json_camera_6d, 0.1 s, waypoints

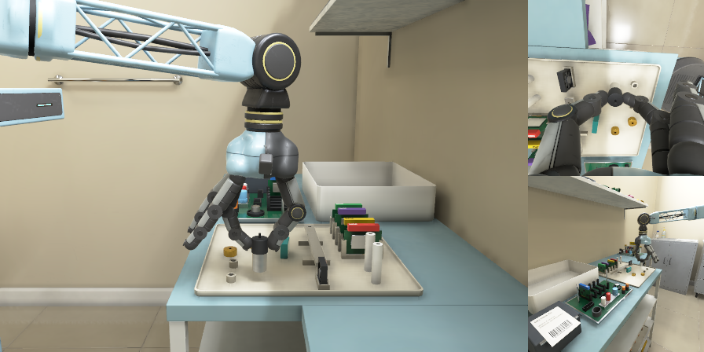R -8 100 715, -4 98 20, -100 -4 -1, 21, tips 0 -24 175, 30 107 171, 0 20 178, -30 110 168. Camera 321, 0 -98 -20
{"arm": {"position": [-0.008, 0.100, 0.715], "rotation": [0.003, 0.196, -0.981, -0.999, -0.037, -0.010], "gripper": 0.021, "thumb": [0.000, -0.024, 0.175], "index": [0.030, 0.107, 0.171], "middle": [0.000, 0.020, 0.178], "ring": [-0.030, 0.110, 0.168]}}

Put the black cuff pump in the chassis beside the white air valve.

{"arm": {"position": [-0.017, 0.066, 0.774], "rotation": [0.004, 0.199, -0.980, -0.999, -0.039, -0.012], "gripper": 0.007, "thumb": [0.000, -0.013, 0.172], "index": [0.030, 0.109, 0.170], "middle": [0.000, 0.004, 0.171], "ring": [-0.030, 0.100, 0.174]}}
